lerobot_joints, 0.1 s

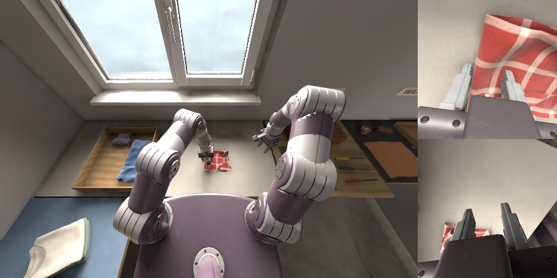R joints 18 27 26 98 0 30 43, 425 -305 974, 0 0 -100, -87 -50 0, 40. L joints -24 55 26 82 14 16 11, 433 8 814, 0 -7 -100, -1 -100 7, 46. Torso joints 782. Base. Head 0 55. Camera 15 -2 1648, 57 0 -82, 0 -100 0
{"right_j1.pos": 17.6, "right_j2.pos": 26.5, "right_j3.pos": 26.0, "right_j4.pos": 97.9, "right_j5.pos": -0.1, "right_j6.pos": 29.5, "right_j7.pos": 42.7, "right_grip.pos": 43, "left_j1.pos": -23.9, "left_j2.pos": 55.1, "left_j3.pos": 26.1, "left_j4.pos": 81.7, "left_j5.pos": 13.5, "left_j6.pos": 15.5, "left_j7.pos": 10.6, "left_grip.pos": 49, "t1.pos": 782.4, "forward.pos": 0.0, "left.pos": 0.0, "turn_left.pos": 0.0, "pan.pos": 0.0, "tilt.pos": 54.9}

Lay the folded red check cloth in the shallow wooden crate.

{"right_j1.pos": 17.6, "right_j2.pos": 26.6, "right_j3.pos": 25.9, "right_j4.pos": 97.9, "right_j5.pos": -0.1, "right_j6.pos": 29.7, "right_j7.pos": 42.7, "right_grip.pos": 43, "left_j1.pos": -23.9, "left_j2.pos": 55.6, "left_j3.pos": 26.0, "left_j4.pos": 81.4, "left_j5.pos": 13.4, "left_j6.pos": 15.5, "left_j7.pos": 10.7, "left_grip.pos": 6, "t1.pos": 782.2, "forward.pos": 0.1, "left.pos": 0.0, "turn_left.pos": 0.0, "pan.pos": 0.0, "tilt.pos": 54.9}
